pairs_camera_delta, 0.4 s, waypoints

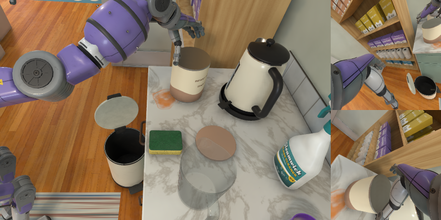R 68 -182 680, 34 74 59, 42 -68 61, 96, tips 15 -35 108, 21 129 108, 4 129 110, -13 130 105. L -388 -340 643, -6 64 76, -69 53 -50, 96, tips 15 12 123, 21 -106 124, 4 -106 125, -13 -107 122. Camera 1448, 6 -64 -76

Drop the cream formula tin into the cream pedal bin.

R: position x=+1 y=+9 z=+7 rotation rx=+0.1 ry=+0.1 rz=-0.1 thumb thumb_x=+0 thumb_y=-1 thumb_z=-2 index index_x=+0 index_y=+1 index_z=-1 middle middle_x=+0 middle_y=+1 middle_z=-2 ring ring_x=+0 ring_y=+1 ring_z=-1 | L: position x=+0 y=+0 z=+0
